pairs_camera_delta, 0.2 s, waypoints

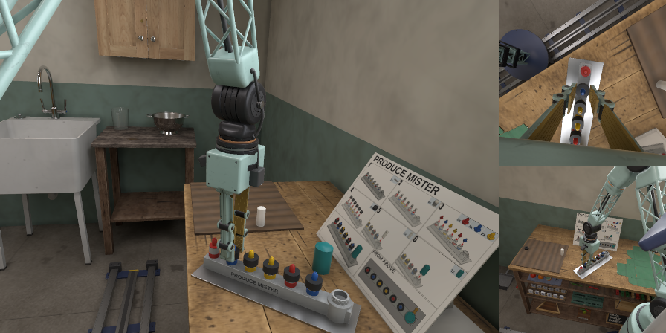R -40 187 767, -6 94 33, 45 -27 85, 34. Base. Camera 1374, 6 -94 -33

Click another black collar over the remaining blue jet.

position x=+0 y=-2 z=-1 rotation rx=+0.3 ry=-0.6 rz=-0.1 grip=-8 | base forward=+0 left=+0 turn_left=+0.0
